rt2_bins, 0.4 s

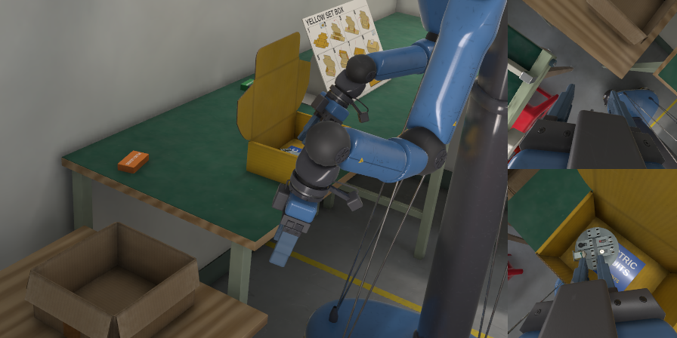R 308 -121 86, 55 13 -82, 22 -98 0, 20. L 461 454 142, 25 -7 -97, -24 -97 1, 64. Base. Camera 687 1548 870, -13 -88 -46, -99 11 8

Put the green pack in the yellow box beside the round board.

0 156 155 189 130 114 126 200 128 128 128 128 128 128 81 128 128 128
